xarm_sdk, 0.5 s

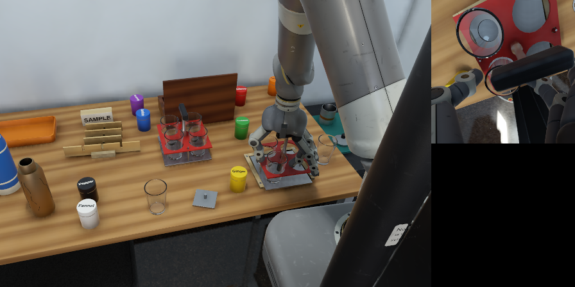R 448 30 89, 0 -1 -100, -38 -92 1, 65, tips 0 -45 176, 30 103 172, 0 43 178, -30 103 172. Base. Camera -257 376 761, 75 -18 -64, -20 -98 4
arm.set_servo_cartesian([447.9, 30.1, 88.6, 179.3, -0.2, -22.4])
arm.set_gripper_position(362)
arm.move_thumb(0.0, -45.3, 175.9)
arm.move_index(30.3, 103.5, 172.1)
arm.move_middle(0.0, 42.8, 178.1)
arm.move_ring(-30.3, 103.0, 171.9)
base.move(0.0, 0.0, 0.0)

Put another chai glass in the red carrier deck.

arm.set_servo_cartesian([447.2, 29.5, 104.6, 179.3, -0.2, -22.5])
arm.set_gripper_position(387)
arm.move_thumb(0.0, -47.9, 175.9)
arm.move_index(30.3, 124.5, 157.1)
arm.move_middle(0.0, 44.8, 178.1)
arm.move_ring(-30.3, 123.5, 158.0)
base.move(-0.1, 0.0, 0.0)
